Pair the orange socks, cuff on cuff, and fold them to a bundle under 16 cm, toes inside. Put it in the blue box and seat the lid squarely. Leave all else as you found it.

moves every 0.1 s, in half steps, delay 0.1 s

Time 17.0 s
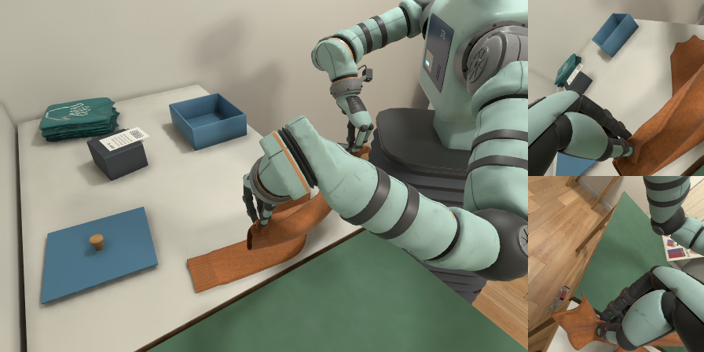C537 R549594399500600500530500405000t512527604i517539604m503538605e545570489 L499593345499600500553500415000t513468606i519455606m504456607e573580319

B502503549
B501504559
B501504565
B502504567
B502504565
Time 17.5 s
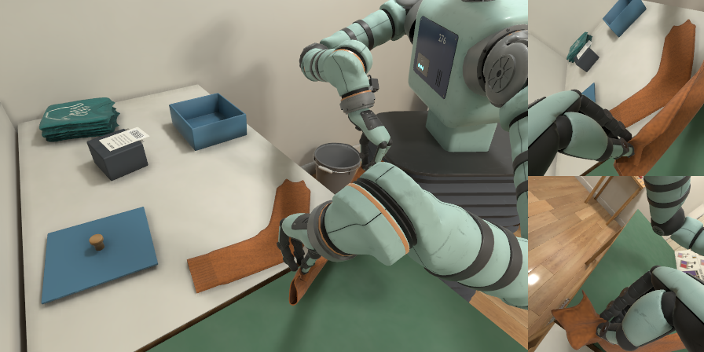C537 R556594383500600500547500412000t513527604i517539604m503538605e535570472 L517594320500600500568500427000t512468606i519455606m504456607e596580309

B502504559
B502503549
B502502536
B501501520
hold
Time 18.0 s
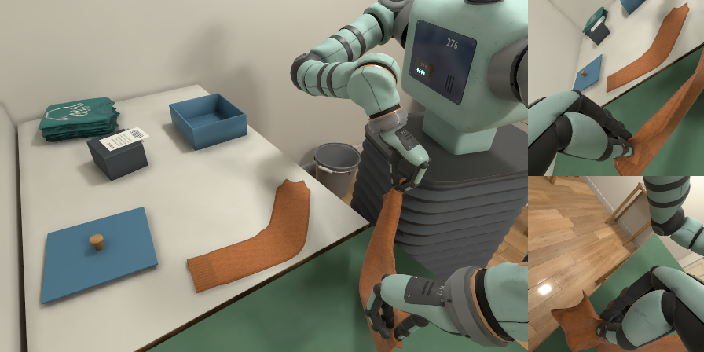C537 R566594368500600500564500424000t513527604i517539604m503538605e529570452 L541594299500600500582500443000t512468606i519455606m504456607e621580305

hold
hold
hold
hold
hold
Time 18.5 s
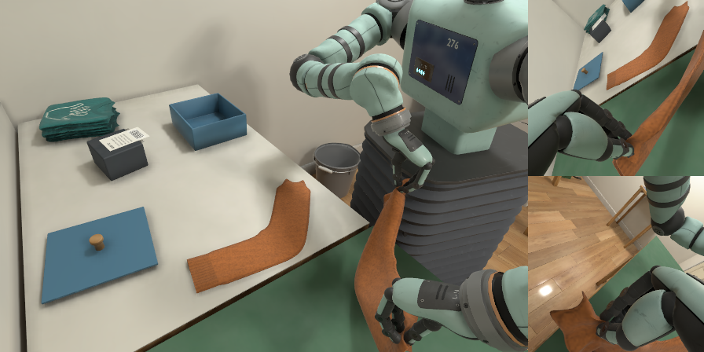C537 R567594368500600500565500424000t513527604i517539604m503538605e529570451 L542594298500600500583500444000t512468606i519455606m504456607e622580305

hold
hold
hold
hold
hold
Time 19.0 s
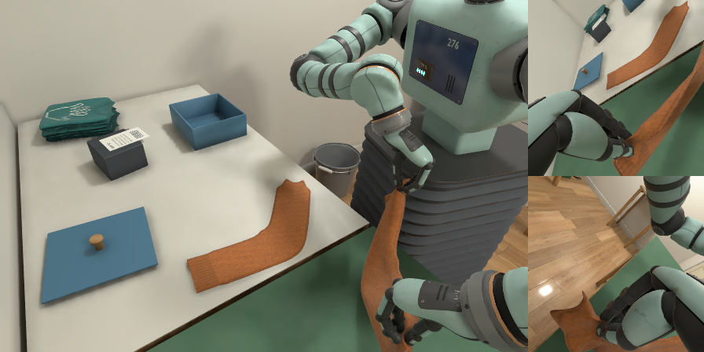C537 R567594368500600500565500424000t513527604i517539604m503538605e529570451 L542594298500600500583500443000t512468606i519455606m504456607e622580305

hold
hold
hold
hold
hold
